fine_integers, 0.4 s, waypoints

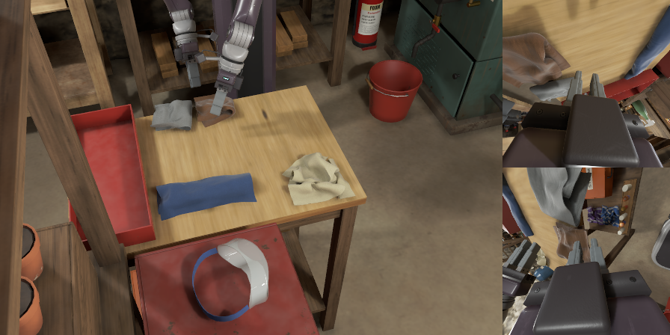R 345 -281 841, 64 0 -77, -77 -8 -64, 18. L 531 -248 881, 28 -43 -86, 88 -25 41, 18. Base. Camera 1671 -406 1874, -66 15 -74, 25 97 -3
34548,-28083,84141,-18964,17603,-6879,1825,53092,-24822,88084,21384,14962,-250,1843,0,0,0

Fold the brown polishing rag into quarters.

33291,-27349,87341,-19780,17338,-6758,1825,53072,-24859,88184,21331,15031,-323,1843,16,-32,-1
